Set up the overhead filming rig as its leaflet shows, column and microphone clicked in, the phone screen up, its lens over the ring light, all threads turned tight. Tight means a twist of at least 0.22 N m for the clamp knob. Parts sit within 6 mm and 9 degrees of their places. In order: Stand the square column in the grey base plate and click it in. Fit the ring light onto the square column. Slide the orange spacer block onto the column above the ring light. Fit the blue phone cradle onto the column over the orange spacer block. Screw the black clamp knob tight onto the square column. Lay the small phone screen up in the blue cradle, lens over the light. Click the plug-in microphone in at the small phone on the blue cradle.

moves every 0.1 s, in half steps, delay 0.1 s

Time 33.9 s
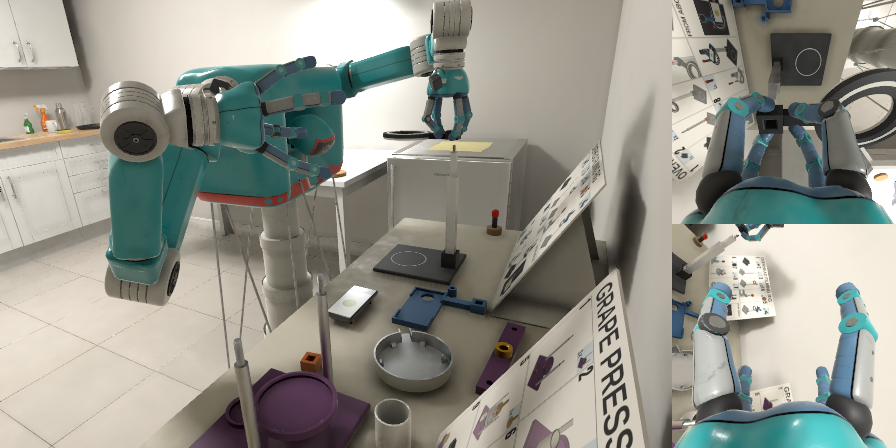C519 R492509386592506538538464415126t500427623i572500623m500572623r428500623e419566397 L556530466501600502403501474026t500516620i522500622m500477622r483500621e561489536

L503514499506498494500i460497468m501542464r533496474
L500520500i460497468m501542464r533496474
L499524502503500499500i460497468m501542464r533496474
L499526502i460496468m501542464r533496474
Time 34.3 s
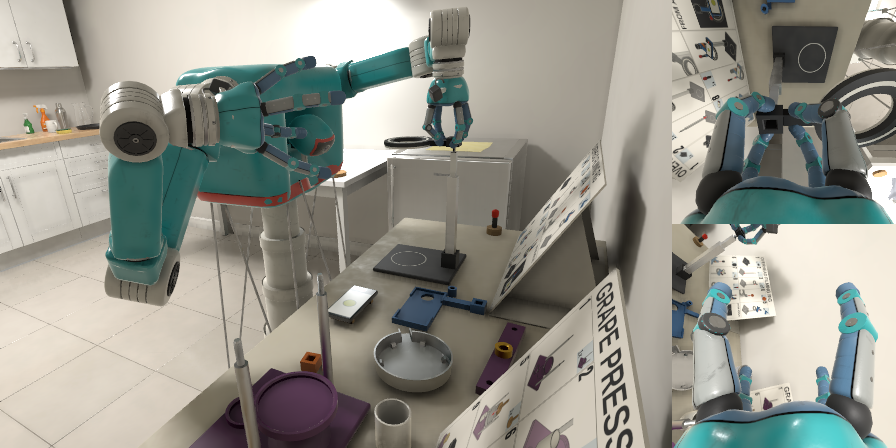C519 R492509386592506538538464415126t500427623i572500623m500572623r428500623e419566397 L556535466504600506404505473026t500516620i522500622m500477622r483500621e560490534

L498526499i460496468m502542464r533496474
L498528499i460496468m502542464r533496474
L498532499i460496468m502542464r533496474
L498534499i460496468m502542464r533496475
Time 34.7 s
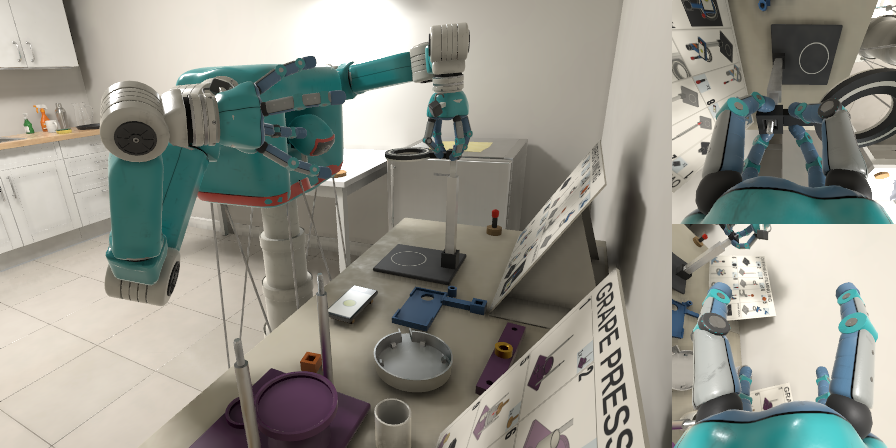C519 R492509386592506538538464415126t500427623i572500623m500572623r428500623e419566397 L557541466504600506404506474026t500516620i522500622m500477622r483500621e561493534

L498534499i460496468m502542463r533496474
L498532499t500481489i460496468m502542464r533496475
L498524499i460496468m502542463r533496474
L498512499i460496468m502542463r533496474
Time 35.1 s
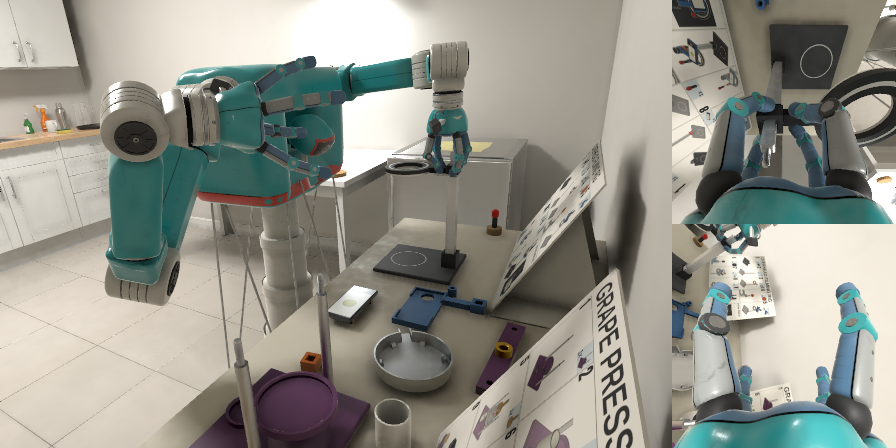C519 R492509386592506538538464415126t500427623i572500623m500572623r428500623e419566397 L557549466504600507404506474026t500516620i522500622m500477622r483500621e561497534

L498504499i460496468m502542463r533496474
Li460496468m502542463r532496475
Li460496468m502542463r532496475
Li460496468m502542463r532495475
Lt500486492i467496478m502535475r526496483
Lt500495498i487498495m501514494r510498496
Lt500501500i501500500m500499500r499500500
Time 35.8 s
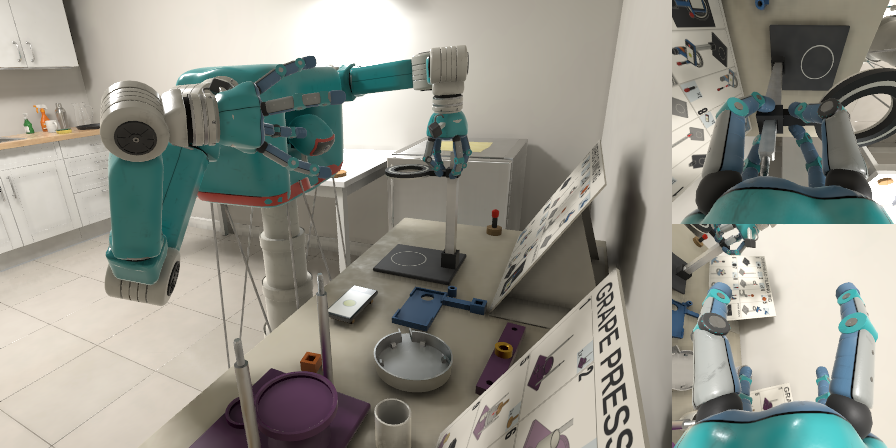C519 R492509387592506538538464415126t500427623i572500623m500572623r428500623e419566397 L557550466504600506404506474026t500516620i522500622m500477622r483500621e561498534

Lt500502500i502500500m500498500r498500500
Lt500503500i503500500m500498500r497500500
Lt500504500i503500500m500497500r497500500
Lt500515501i511500501m500490500r486500501
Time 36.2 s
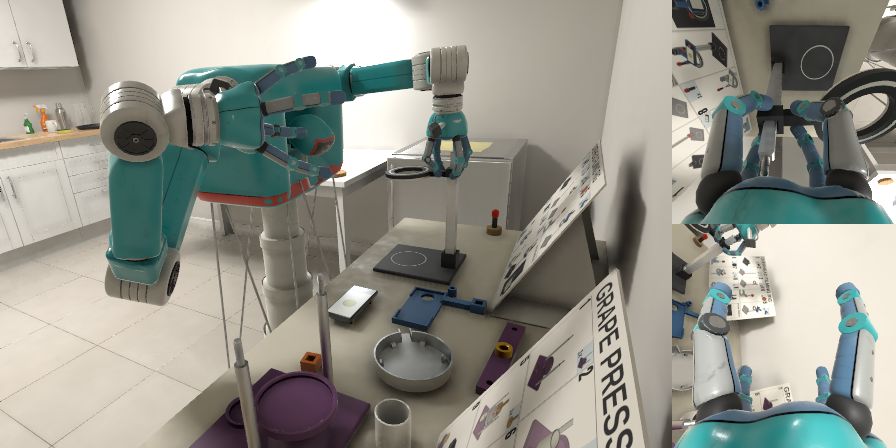C519 R492509386592506538538464415126t500427623i572500623m500572623r428500623e419566397 L557550466504600506404506474032t500519621i525500622m500473623r480500622e561498534

Lt500514502i513500501m500488500r483500501
L499498502i509500501
L499498502t500505501i502500500m500498500r494500500
Li499500500m500502500r499500500
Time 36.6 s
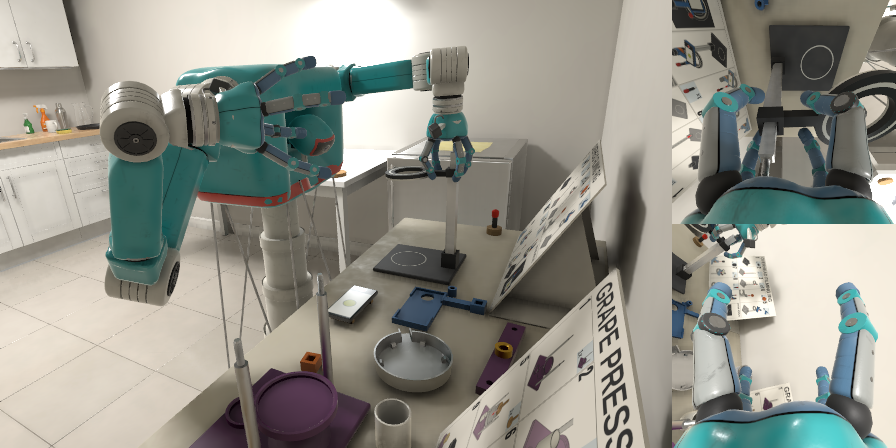C519 R492509386592506538538464415126t500427623i572500623m500572623r428500623e419566397 L557550466504600506404506474057t500533623i536500623m500462623r465500623e561498534

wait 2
R497500501501502504500t500508500i492500500m500492500r508500500 L497490501
R494506500501506509500t500512500i488500500m500488500r512500500 L497480501
R489512501502508513500t500511500i489500500m500489500r511500500 L499466502
R485516499503512518500t500509499i490500499m500490499r510500499 L500456500
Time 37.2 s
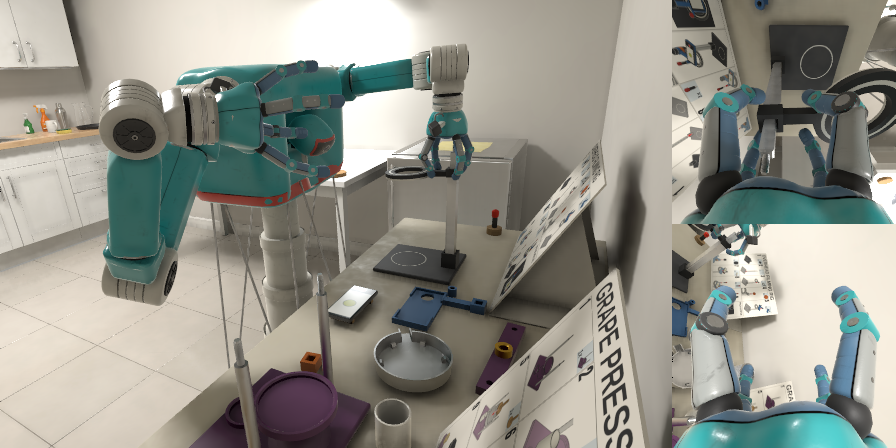C519 R492510386593509537537465414118t500434624i566500624m500566624r434500624e417566397 L556549466504600507404506474056t500534623i535500623m500465623r465500623e561497534

R482522498503516524500t500506500i490500500m500490500r510500500 L500444500
R480526498503518528500t500505500i489500500m500489500r511500500 L501440504498500499500
R480528498504518531500t500505500i488500500m500488500r512500500 L508448513495502496500
R482528498504520531500t500506500i489500500m500489500r511500500 L516460527492504493500
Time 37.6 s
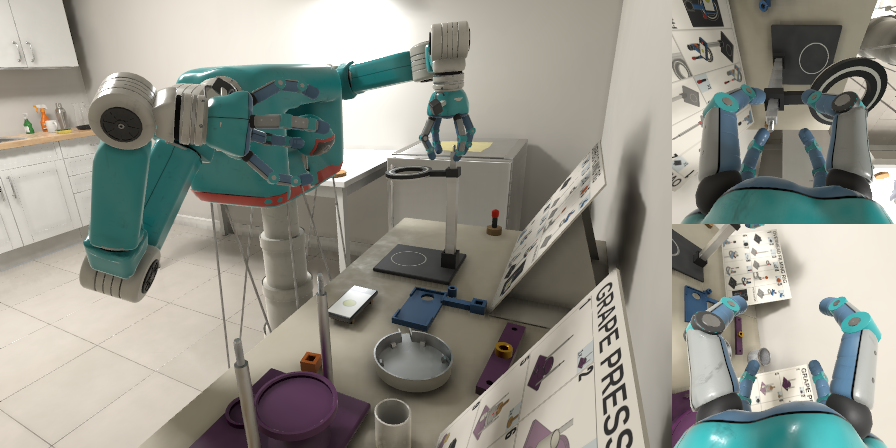C519 R489515386593524527533473409097t500444623i554500623m500553623r447500623e409563397 L557538466504600506404506474056t500534623i535500623m500465623r465500623e561492534

R482526498503520530500t500508500i489500500m500489500r511500500 L530478542485506489500
R482526498503518530500t500508500i488500500m500488500r512500500 L541494554479508487500
R482528498504518531500t500509500i488500500m500488500r512500500 L551508568474510483500
R484528499504518531500t500508500i488500500m500488500r512500500 L559516576471512480500
